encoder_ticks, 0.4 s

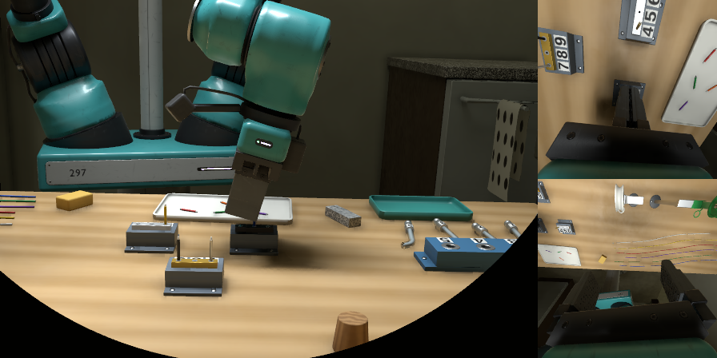R joints -8 27 82 -21 75 14, 643 -309 1145, 0 0 -100, 0 -100 0, 94. L joints -16 57 76 -6 52 -85, 717 46 873, -7 -24 -97, -96 27 0, 2. Camera 1346 -107 1067, -93 27 -24, 27 96 3
1960,2355,2984,1813,2897,2206,94,1869,2696,2916,1980,2643,1078,2

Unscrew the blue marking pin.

1960,2355,2984,1813,2897,2206,94,1862,2667,2999,1902,2492,1569,0
